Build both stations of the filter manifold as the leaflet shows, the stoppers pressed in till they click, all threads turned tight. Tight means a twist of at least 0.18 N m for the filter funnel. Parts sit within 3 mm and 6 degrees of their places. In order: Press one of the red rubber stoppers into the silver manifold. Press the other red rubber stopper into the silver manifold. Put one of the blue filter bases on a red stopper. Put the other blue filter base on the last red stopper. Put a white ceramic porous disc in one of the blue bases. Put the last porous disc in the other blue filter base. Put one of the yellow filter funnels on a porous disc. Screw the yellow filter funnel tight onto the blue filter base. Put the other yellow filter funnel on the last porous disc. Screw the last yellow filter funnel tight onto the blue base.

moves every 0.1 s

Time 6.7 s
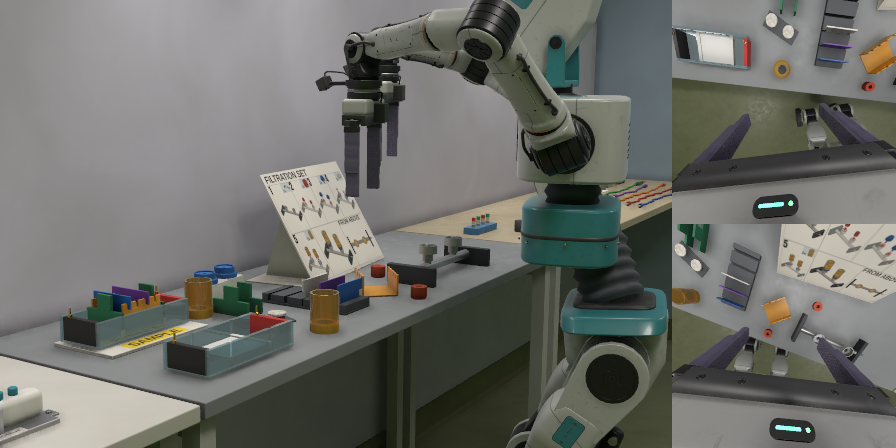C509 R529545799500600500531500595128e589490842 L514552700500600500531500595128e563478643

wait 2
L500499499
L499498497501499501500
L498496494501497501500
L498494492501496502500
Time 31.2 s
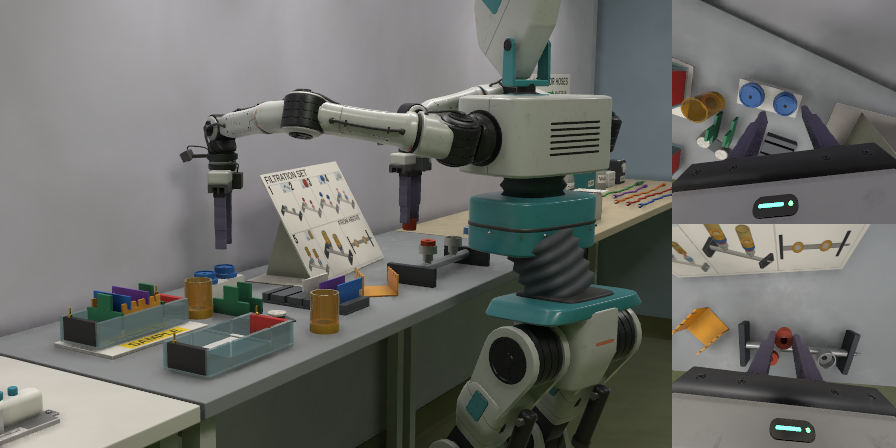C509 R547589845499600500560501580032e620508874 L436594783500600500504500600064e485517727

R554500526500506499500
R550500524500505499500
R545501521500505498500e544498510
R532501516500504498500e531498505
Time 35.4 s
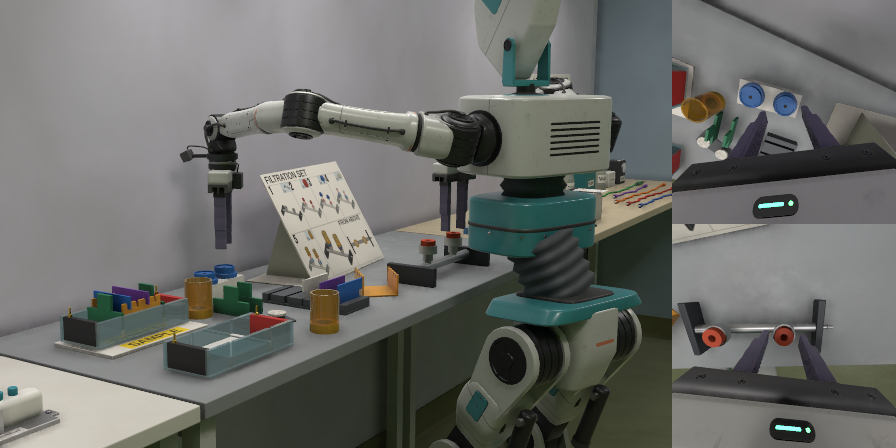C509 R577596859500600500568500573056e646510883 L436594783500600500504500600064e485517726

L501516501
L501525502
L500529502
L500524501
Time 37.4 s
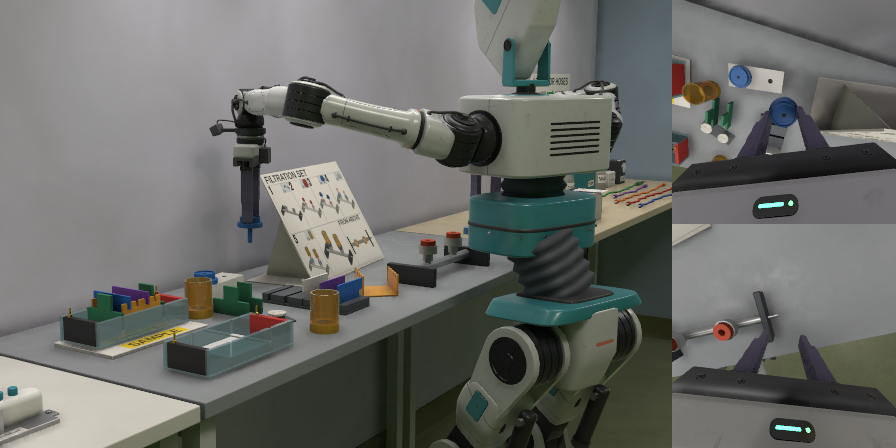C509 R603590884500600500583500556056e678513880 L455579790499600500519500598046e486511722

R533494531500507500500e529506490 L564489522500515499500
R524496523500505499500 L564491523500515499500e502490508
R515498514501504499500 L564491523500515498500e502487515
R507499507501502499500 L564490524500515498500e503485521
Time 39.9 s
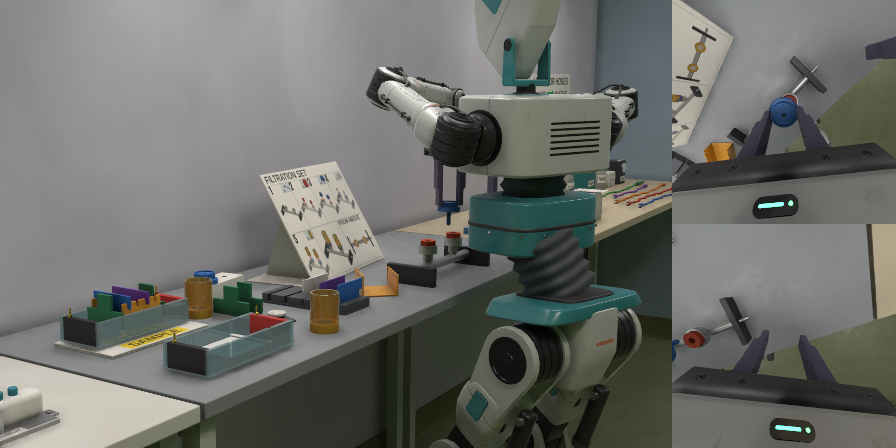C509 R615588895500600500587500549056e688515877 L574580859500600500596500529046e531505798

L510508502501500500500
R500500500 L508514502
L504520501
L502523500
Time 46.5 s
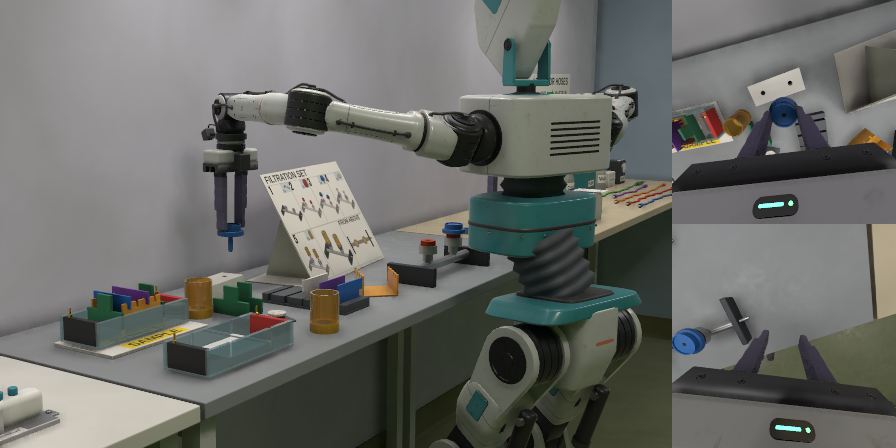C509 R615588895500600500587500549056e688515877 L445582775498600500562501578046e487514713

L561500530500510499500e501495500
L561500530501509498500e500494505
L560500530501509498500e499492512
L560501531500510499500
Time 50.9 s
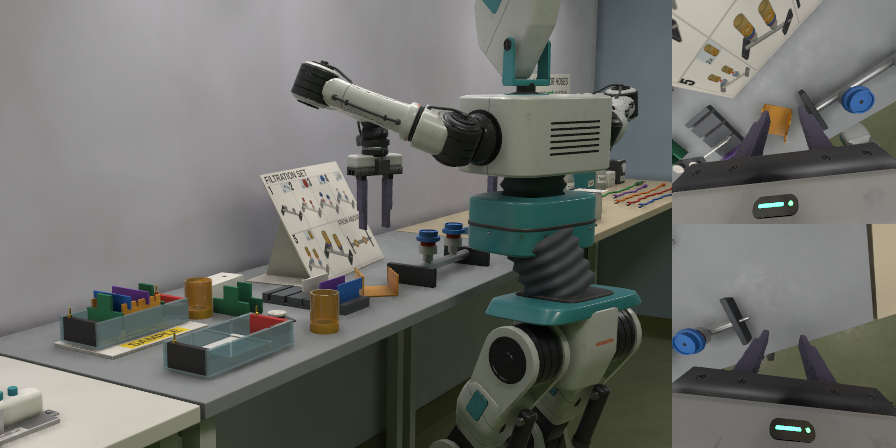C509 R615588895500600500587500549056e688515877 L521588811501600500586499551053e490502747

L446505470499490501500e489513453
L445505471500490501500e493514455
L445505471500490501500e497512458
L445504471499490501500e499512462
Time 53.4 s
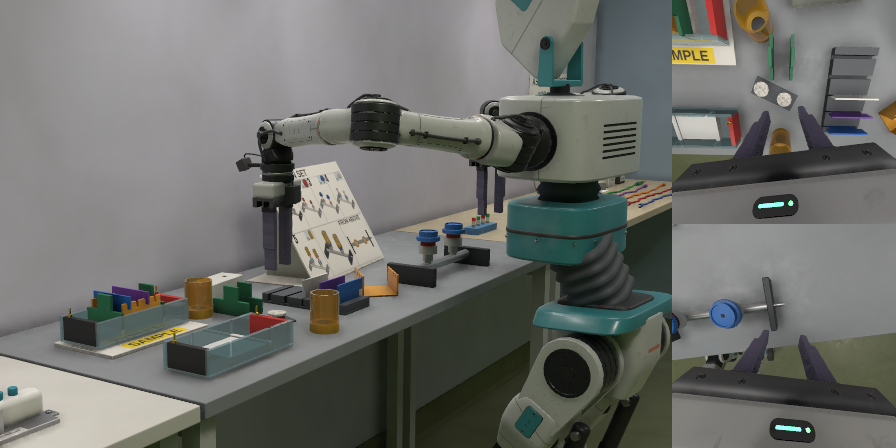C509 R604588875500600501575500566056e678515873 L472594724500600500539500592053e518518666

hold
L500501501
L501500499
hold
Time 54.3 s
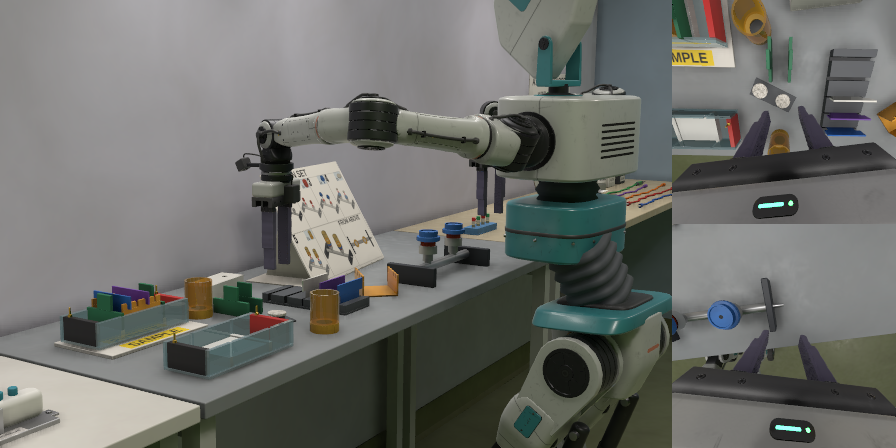C509 R604588876500600500576500565056e678515873 L471594726500600500540500592053e517518668

L500518499
L500530498
L500538498
L500540499
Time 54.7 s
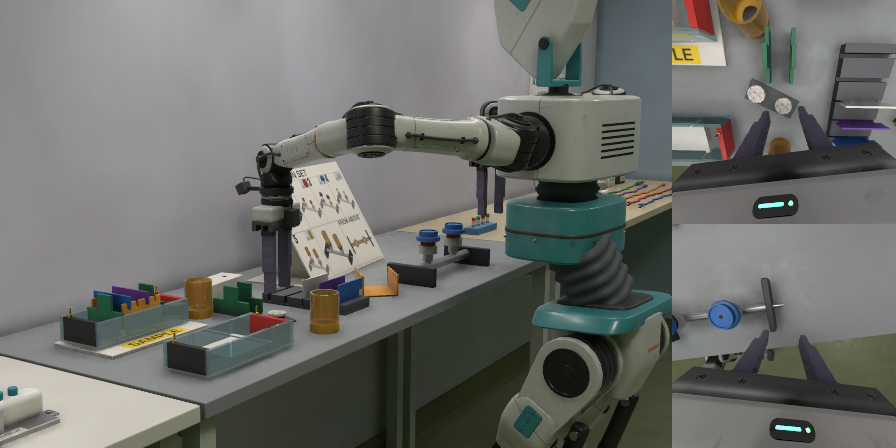C509 R604588876500600500576500565056e679515873 L471608725500600500539500592053e516521669

L500536499
L500526499
L499515500501500501497
L499507500501500501497
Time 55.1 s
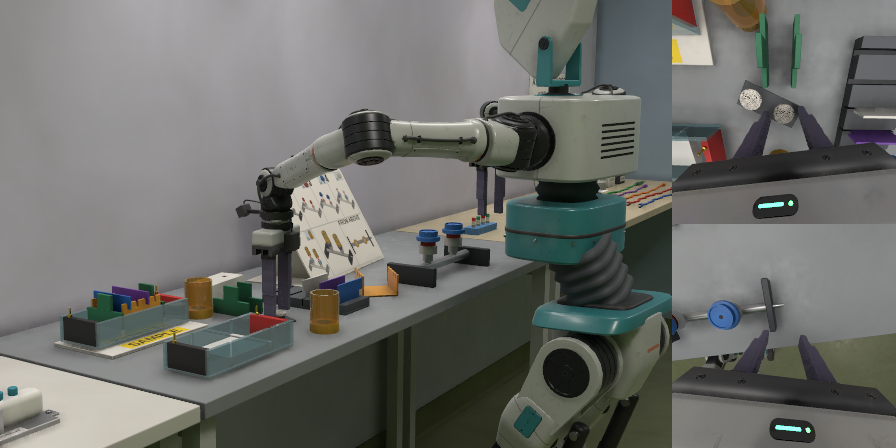C509 R604588876500600500576500565056e679515873 L470618725500600500540500592053e515524670

L500502500500500500500
L501500500500500500497
L500500500500500500497
L500500500500500500497
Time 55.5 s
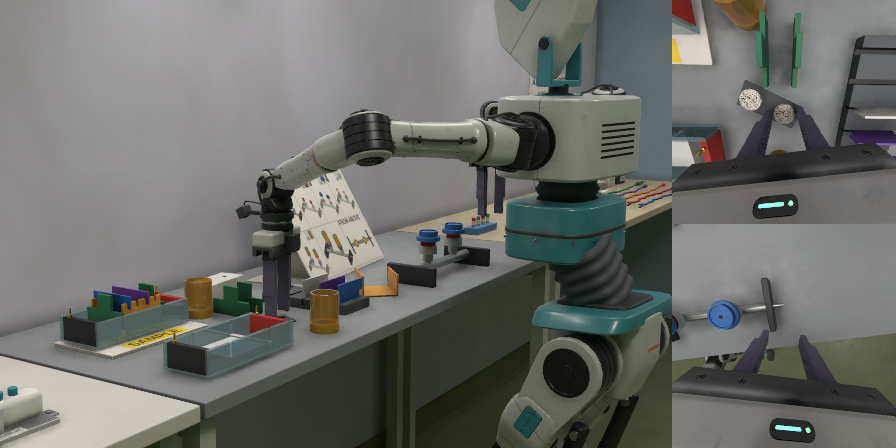C509 R604588876500600500576500565056e679515873 L471619725500600500540500592047e515525670

L500500500500500500497
L500499500500500500497
L500499500500500500497
L500500500500500500497
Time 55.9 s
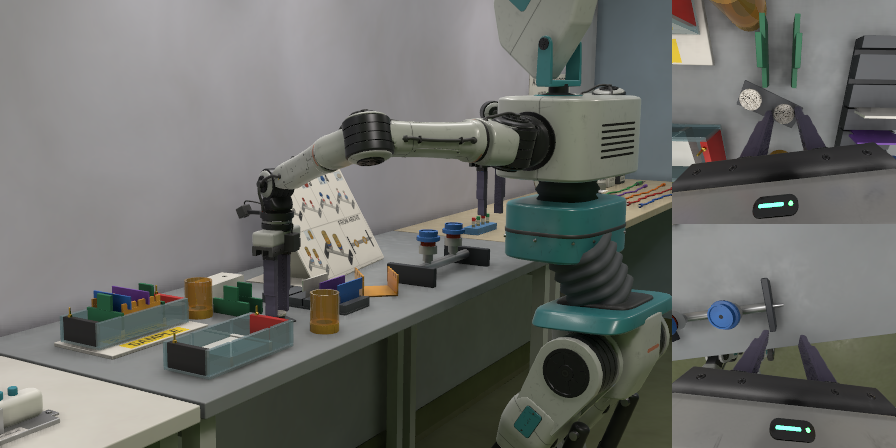C509 R604588876500600500576500565056e678515873 L471618725500600500540500592040e515525670

L500500500500500500497
L500500500500500500497
L500500500500500500497
hold
L500499500500500500497
L500492500500500500497
L500483501500500500497
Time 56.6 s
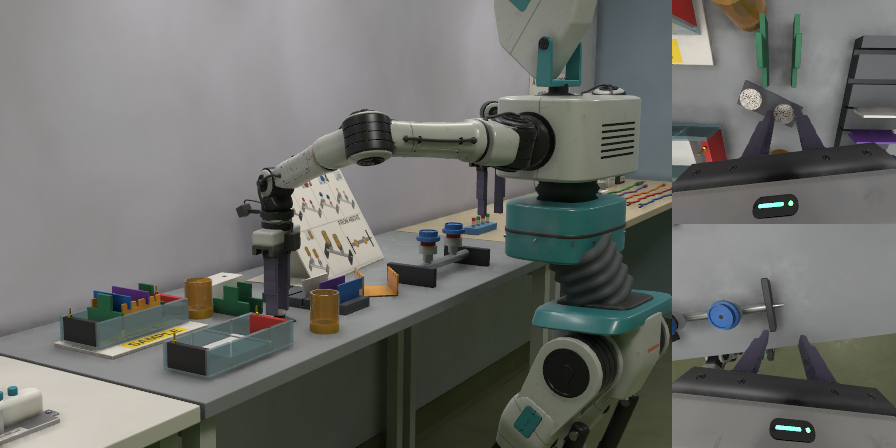C509 R604588876500600500576500565056e678515873 L471617725500600500540500592038e515524670

L501469501500500500497
L503458503500500500497
L509455511500502500497
L518459521499504499497
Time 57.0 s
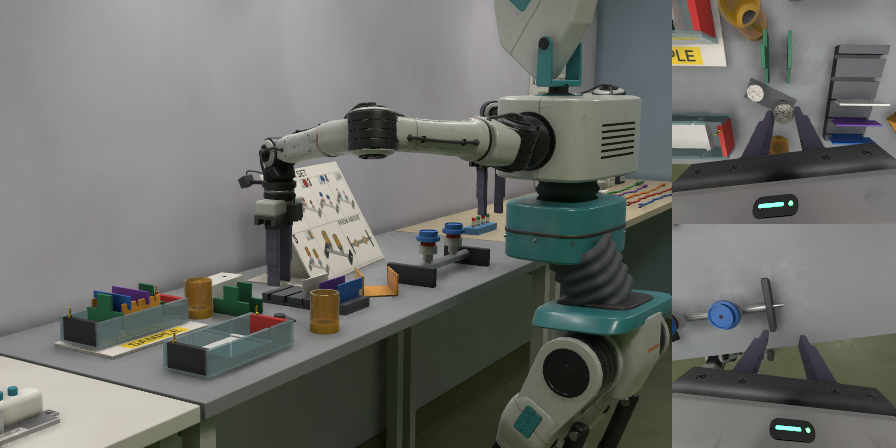C509 R604588876500600500576500565056e678515873 L472601727499600501541500591038e517521667

L529471534499507499497
L537484544500509500497e492487520
L540493548500509500497
L541495550500509499497
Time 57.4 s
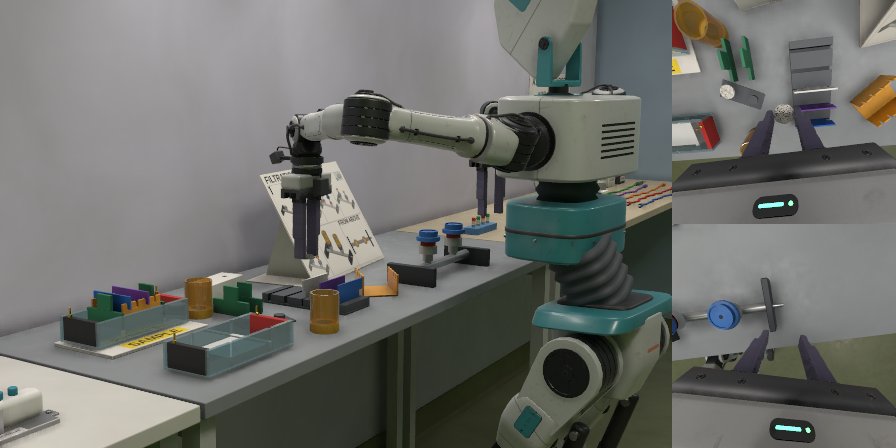C509 R604588876500600500576500565056e678515873 L487592745499600500551501586038e514516675

L541497550500509499497
L541496550500509500497e491488540
L542496549501510500497e493488543
L542496549501510499497e496489546
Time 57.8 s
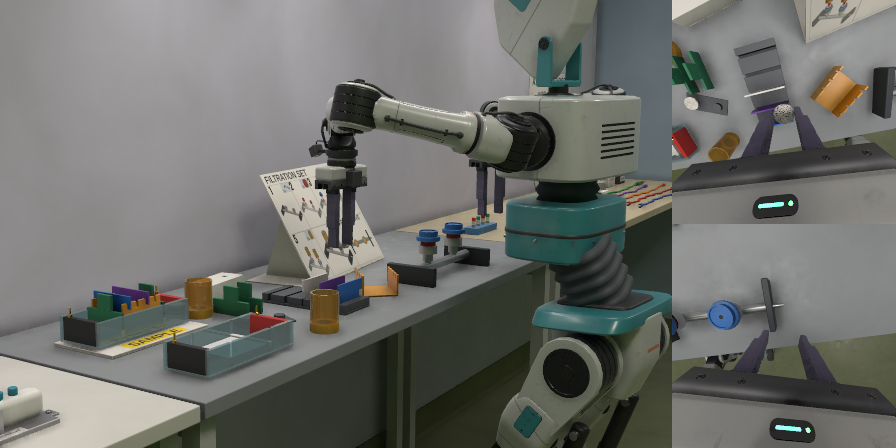C509 R604588876500600500576500565056e678515873 L506590767499600499563501578038e509511693

L541496549501509499497e499491550
L540495550500509500497e502492552
L541496549500509499497e506494553
L541496549501510499497e510496553
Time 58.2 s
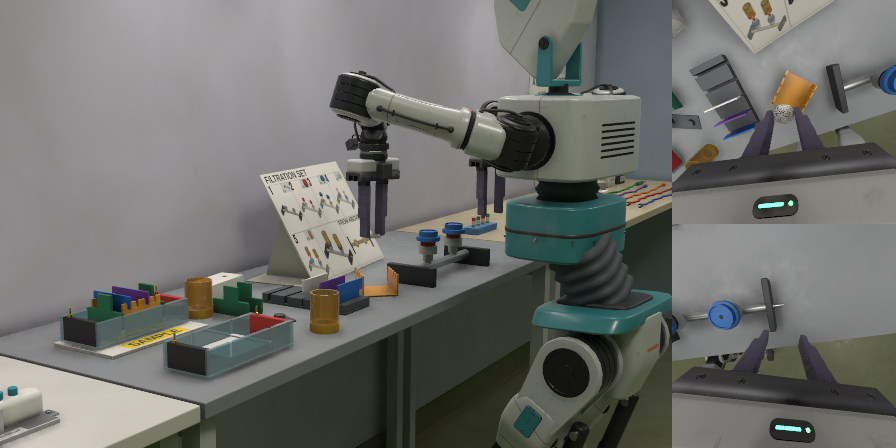C509 R604588876500600500576500565056e678515873 L524588789500600499573501568038e510507717

L541496549501510500497e514497552
L541496550501509500497e519498553
L541496550501509500500e523501552
L540496549501509500497e527502549
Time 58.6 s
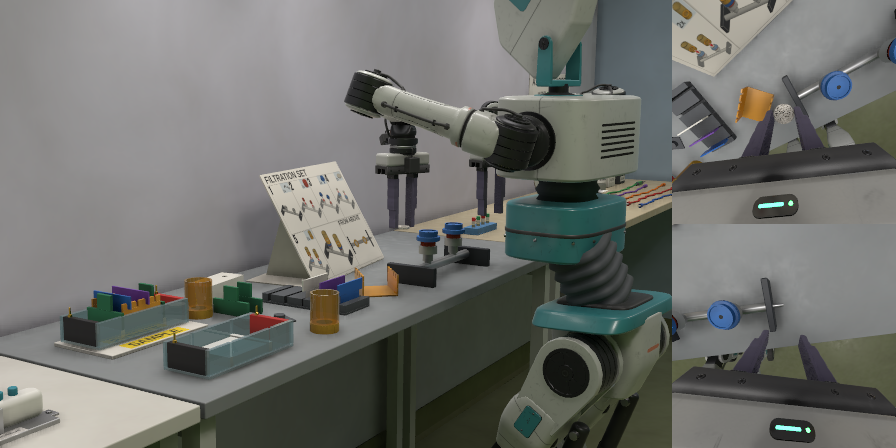C509 R604588876500600500576500565056e678515873 L542586811500600499582501557038e519507741

L538496545501509500497e529504545
L534496540501508500497e529505539
L524497530501506500497e523504527
L514499518501503500497e515502516
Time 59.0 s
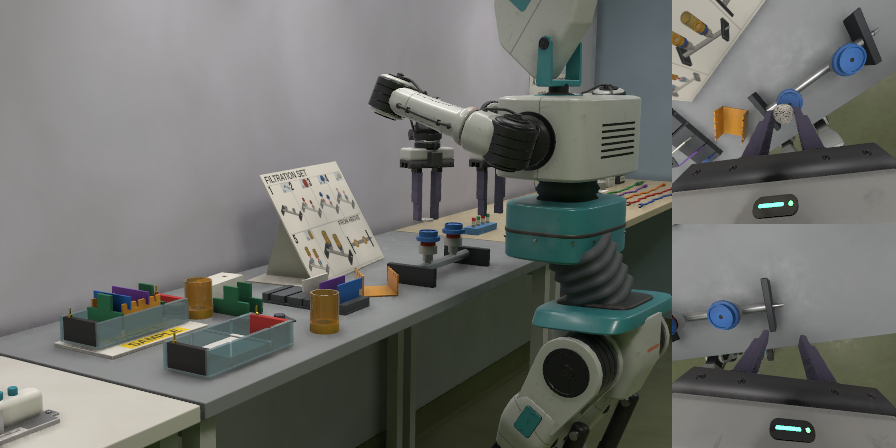C509 R604589876500600500576500565056e678515873 L557585828500600499589501546038e531509758

L506499509501501499497
L502499503501501500497
L500500500501500500497
L499500500501500500497
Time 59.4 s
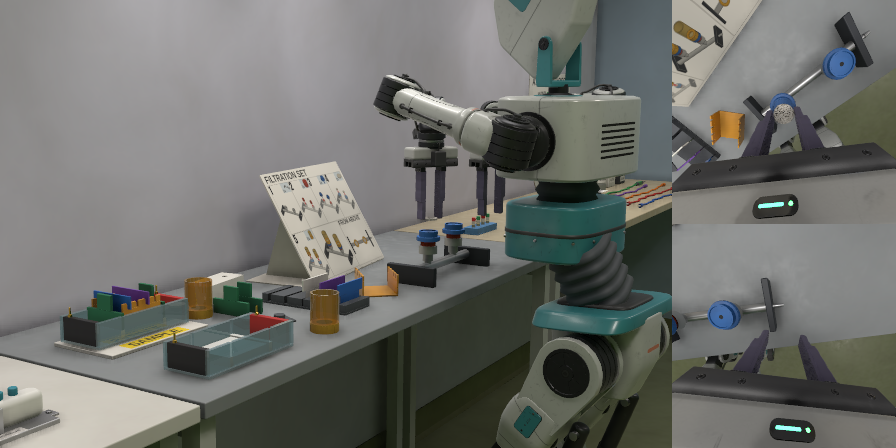C509 R604588876500600500576500565056e678516873 L559585830500600500589500545038e533509760

L499500500500500500500
L500500499500500500497
hold
hold
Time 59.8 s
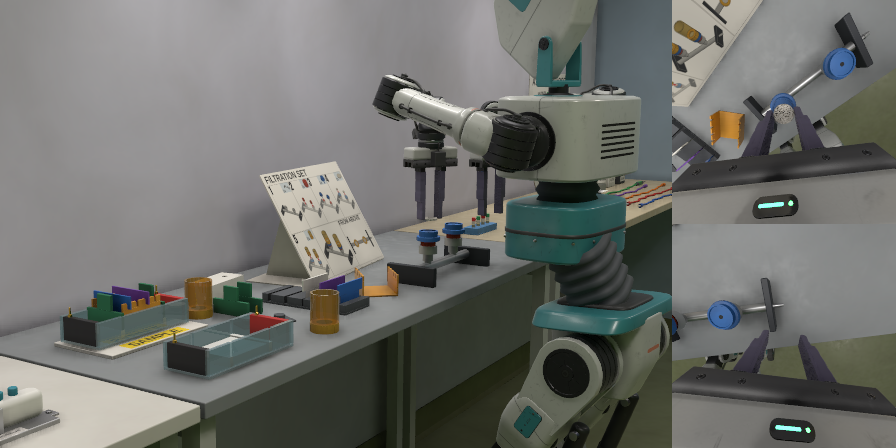C509 R604588876500600500576500565056e679516873 L558585830500600500589500545038e533509760

L499506500499500500497
L498512500499500500497
L499515500499500500497
L499514500500500500497
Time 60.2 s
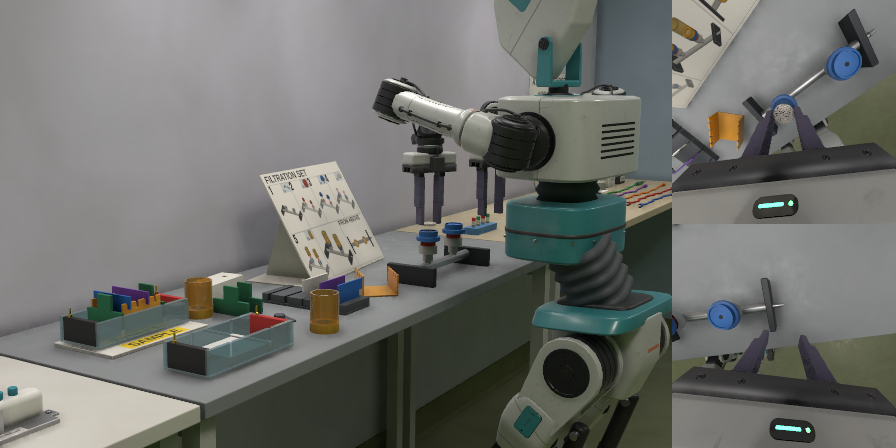C509 R604588876500600500576500565056e679516873 L558589830500600499589500545038e533511761

L500511500
L500507500500500500515
L500504500
hold
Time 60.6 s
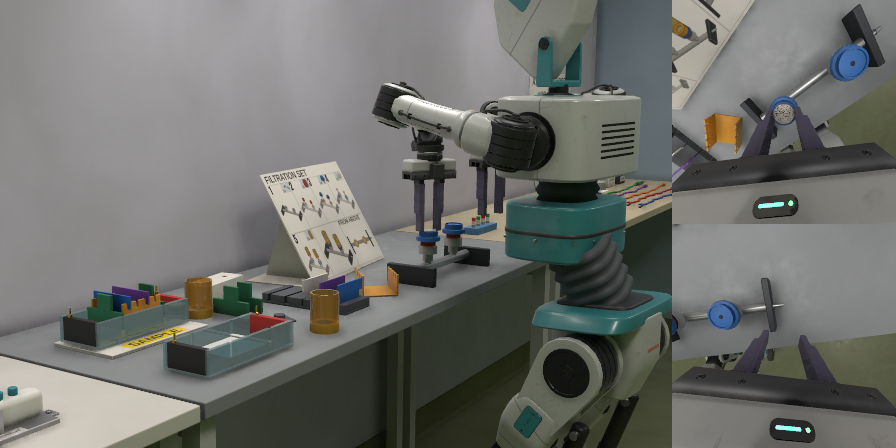C509 R604588876500600500576500565056e679516873 L558592830500600499589500545038e532513761

hold
hold
hold
L500498500
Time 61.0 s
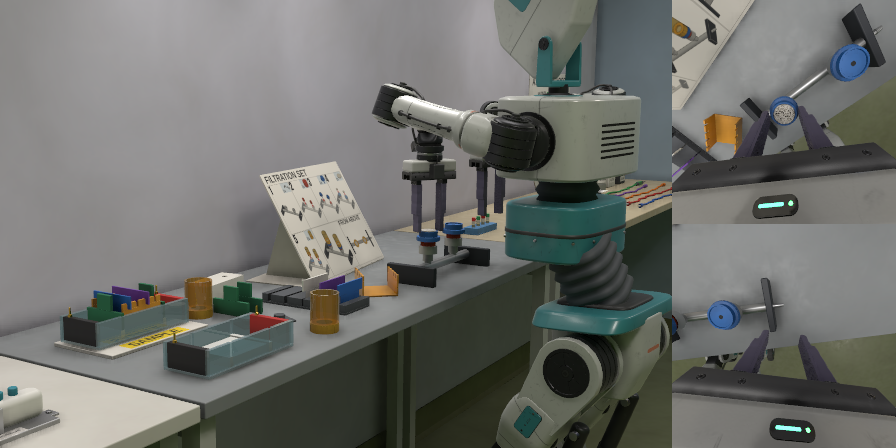C509 R604589876500600500576500565056e679516873 L558593830500600499589500545053e532513761

L500492500
L500486500
L500483500
L500484500
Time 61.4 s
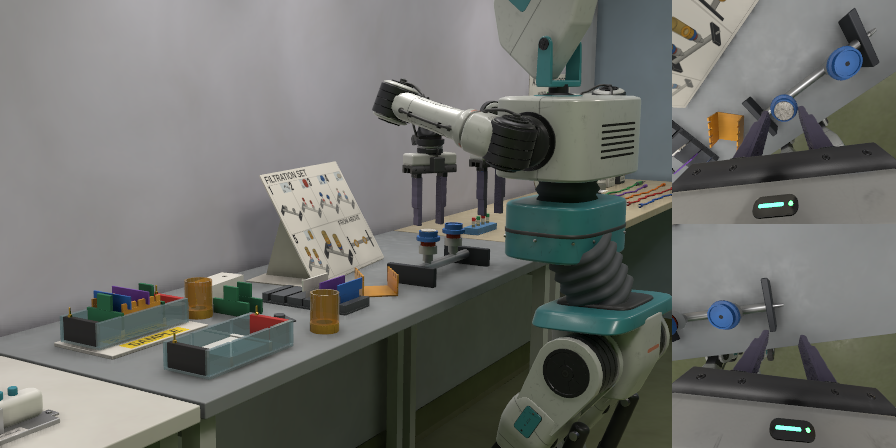C509 R604588876500600500576500565056e679516873 L558587830500600499589500545053e533511760

L500490500
hold
hold
hold
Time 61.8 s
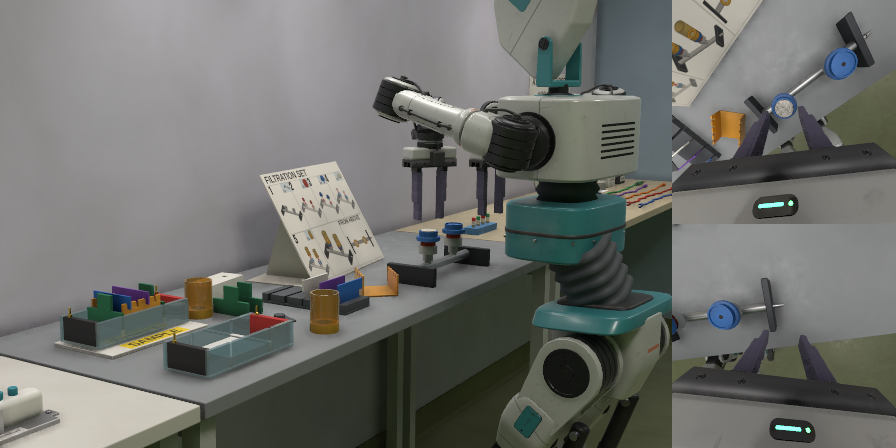C509 R604588876500600500576500565056e678516873 L558585830500600499589500545053e533510760

L495501494e495496494
L488502486e488495486
L477502475500501500500e478496474
L467503464500502500500e471497464
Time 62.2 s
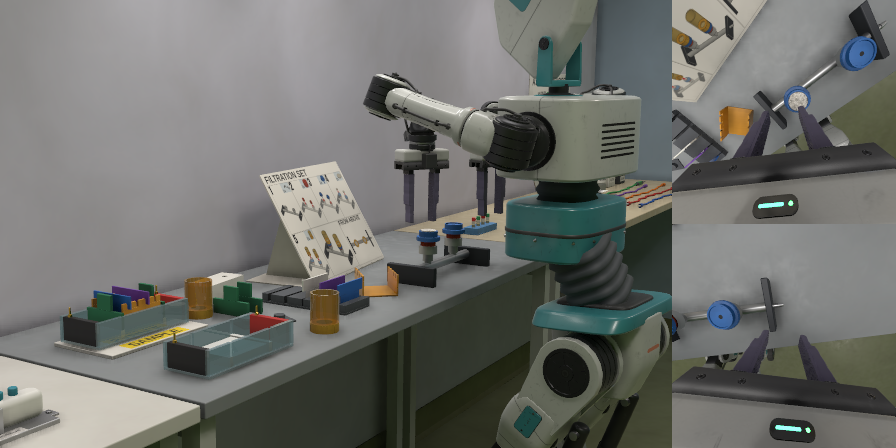C509 R604589876500600500576500565056e679516873 L550586822500600500590500544053e527508754

L461504456500502500500e468498455
L459504453500502500500e470501450
L457504452500502500500e475501448
L457504451499502500500e480501448
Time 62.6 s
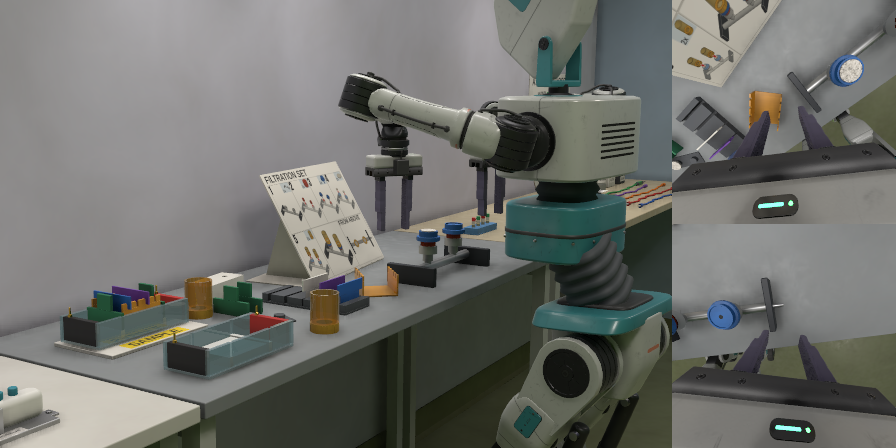C509 R604589876500600500576500565056e679516873 L532588801500600501591500542053e514508732

L457504451499502500500
L457504452499502500500
L457505452499502500500
L457504452499502500500e497506450
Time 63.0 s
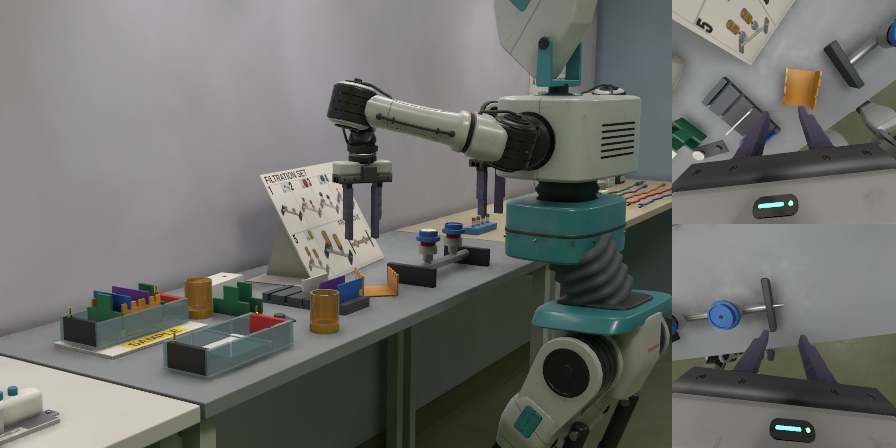C509 R604588876500600500576500565056e679515873 L515589782500600500592500539053e508511708

L457504452499502500500e501504452
L458504452499502501500
L457504451499502501500
L457504451499502500500
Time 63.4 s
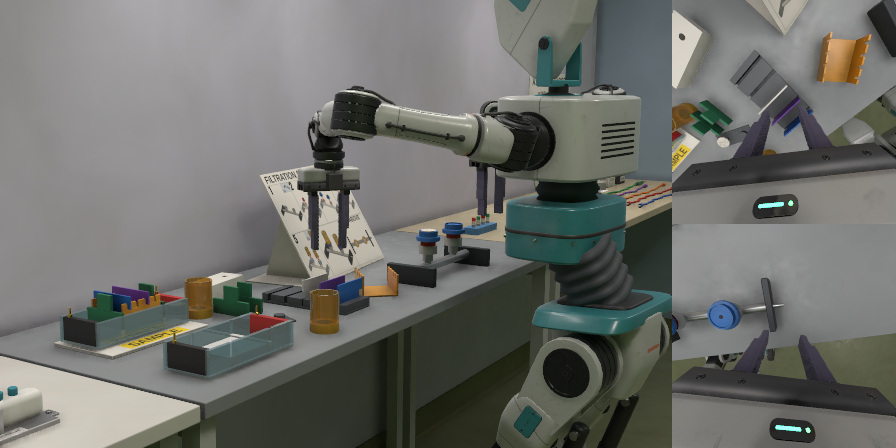C509 R604588876500600500576500565056e679515873 L494591758500600500593500536053e510515687

L457504452500502500500
L458505452500502501500e509507471
L457505452499502501500e509505476
L457504452499502501500e507506482
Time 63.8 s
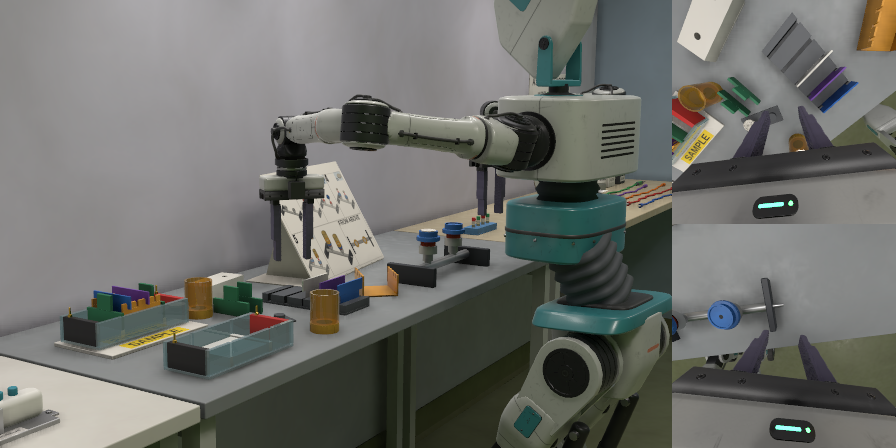C509 R604588876500600500576500565056e679515873 L475593737500600500594500533053e514519674

L457506452500503500500e506505486
L459510454
L467521463499502501500
L476530474
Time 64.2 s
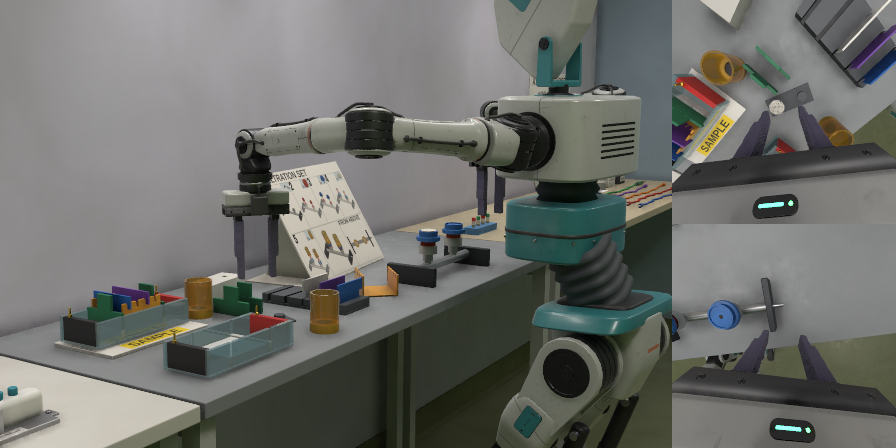C509 R604588876500600500576500565056e679516873 L461598720501600500595499530053e515522670

L486528486
L495521495
L499511500
hold
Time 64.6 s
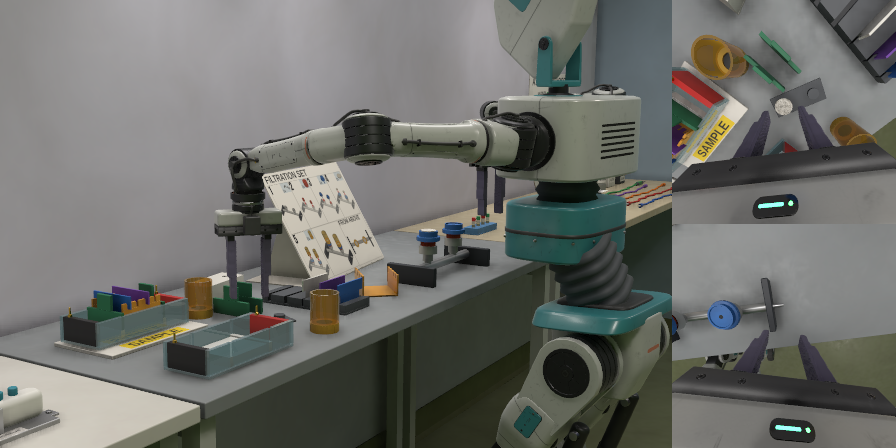C509 R604588876500600500576500565056e679516873 L457608716500600500596500529053e515525671

hold
hold
L500505500
L500512500501500500500
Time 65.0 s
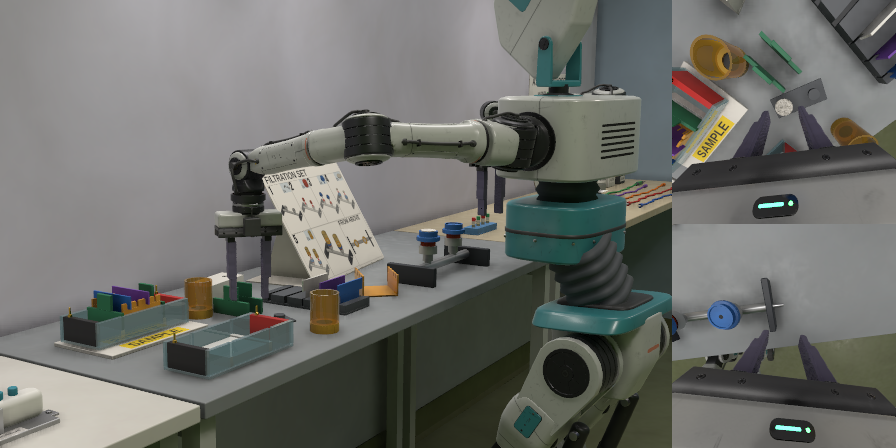C509 R604588876500600500576500565056e678516873 L457609716500600500596500529053e515525671

L500519501
L500522501
L500519501
L500512500500500500497
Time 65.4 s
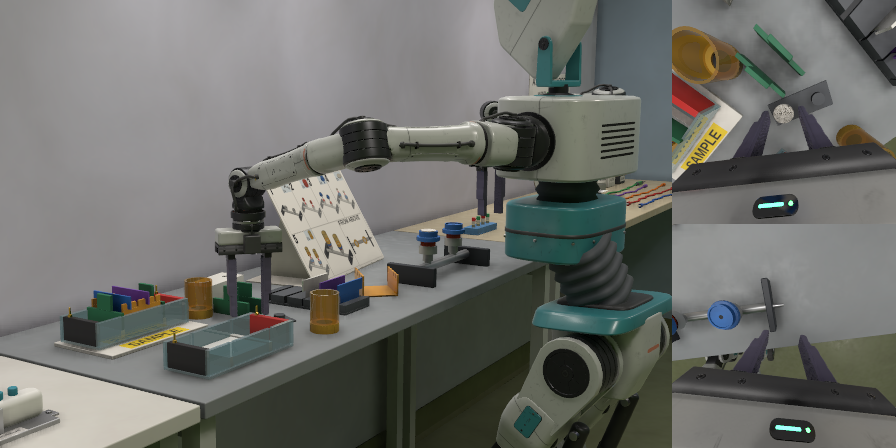C509 R604588876500600500576500565056e679516873 L457618716500600500596500529053e514528672

L500505500
L500502500500500500497
hold
L500500500500500500497
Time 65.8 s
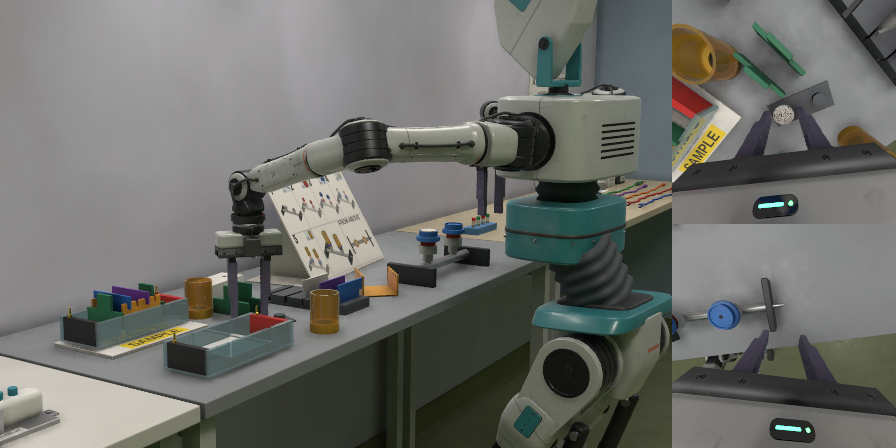C509 R604588876500600500576500565056e679516873 L457619716500600500596500529047e514528672

hold
L500499500500500500497
hold
L500500500500500500497
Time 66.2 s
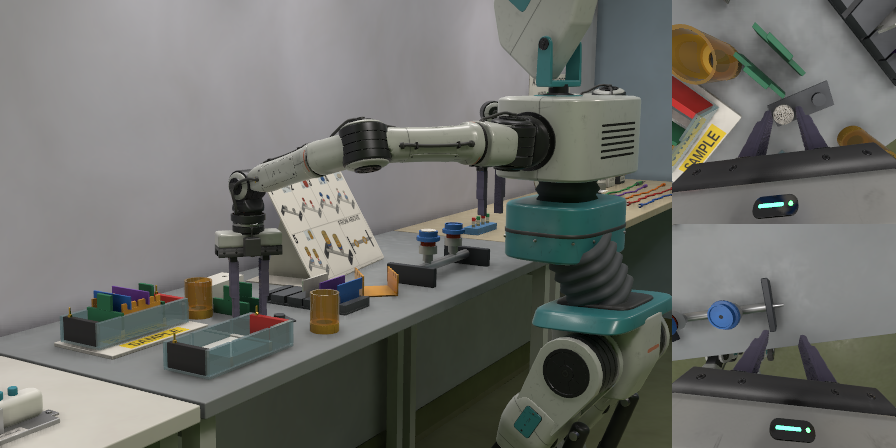C509 R604588876500600500576500565056e679516873 L457618716500600500596500529041e514528672

hold
L500500500500500500497
hold
L500500500500500500497
hold
L500499500500500500497
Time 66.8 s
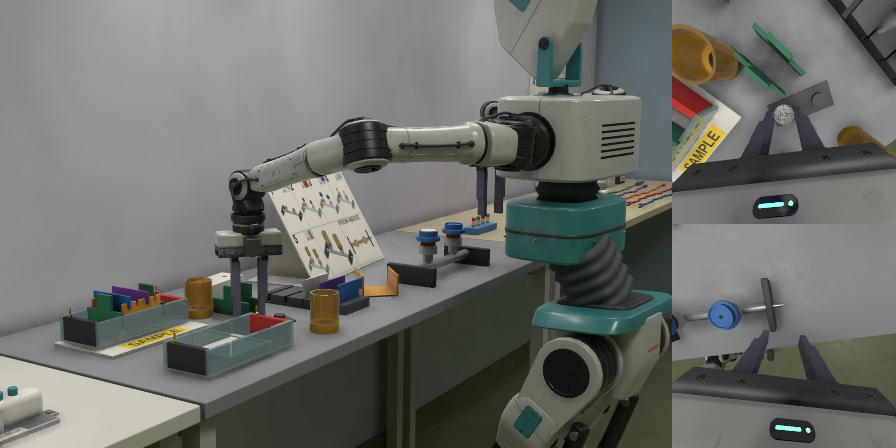C509 R604588876500600500576500565056e679516873 L457618716500600500596500529038e514528672

L500492500500500500497
L500483500500500500497
L500469500500500500497e503490495
L502458502500500500497e504485494
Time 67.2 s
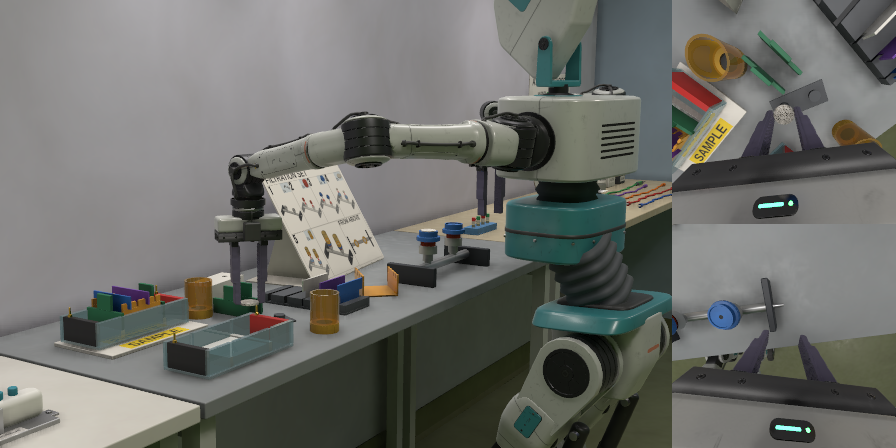C509 R604588876500600500576500565056e679516873 L457608716500600501596500529038e514526671

L509455511500499500497
L517460522500498500497
L526472535499497500497
L534484545499497499497
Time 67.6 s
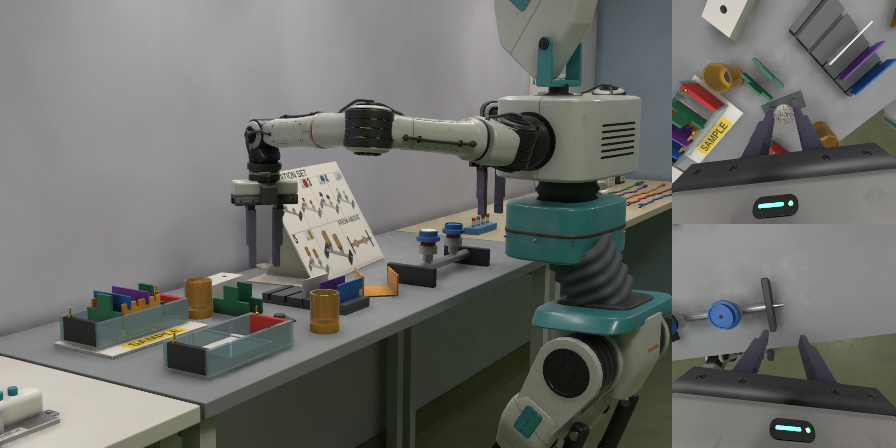C509 R604588876500600500576500565056e678515873 L464594726499600500595501532038e515521670

L538492550500497499497e493492517
L539496551500496499497e492490522
L539496551501496500497e491490527
L538496551501496500497e492490529
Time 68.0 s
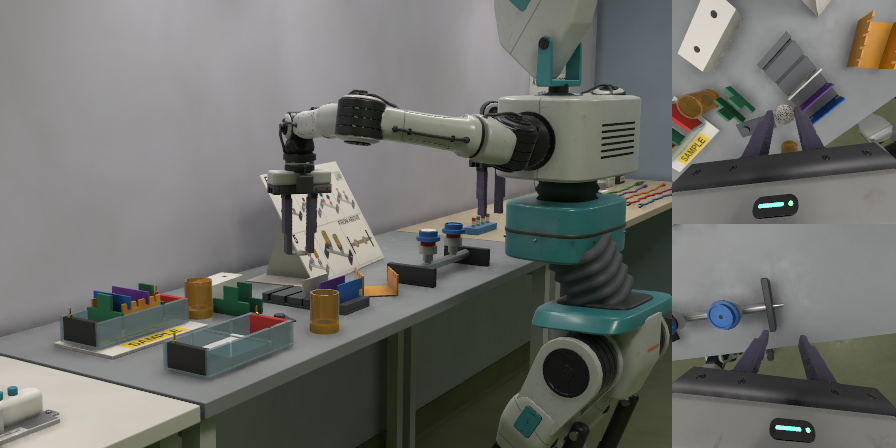C509 R604589876500600500576500565056e678515873 L481591748499600500593501537038e512517680

L538496551501496499497
L538496551500496499497
L538496551500496499497
L539496551501496500497e497492544
